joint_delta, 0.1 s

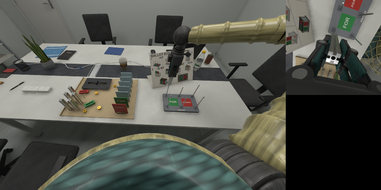R joints 141 62 39 122 -74 -76 -24, 601 -350 268, 1 -1 -100, -95 31 -1, 21. Torso joints 617. Base. Head -15 51. Camera 124 -21 709, 61 -16 -78, -26 -97 0

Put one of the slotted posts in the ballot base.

R499501499501498502501479 B500500500 E500500
